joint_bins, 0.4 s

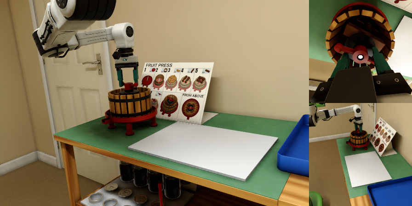R joints -79 75 82 81 -74 -96 -29, 764 312 206, 0 0 -100, 47 -88 0, 60. Torso joints 460. Base. Camera -77 -497 391, 76 61 -24, 61 -79 -7

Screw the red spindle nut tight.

121 146 114 143 110 108 117 203 129 128 128 128
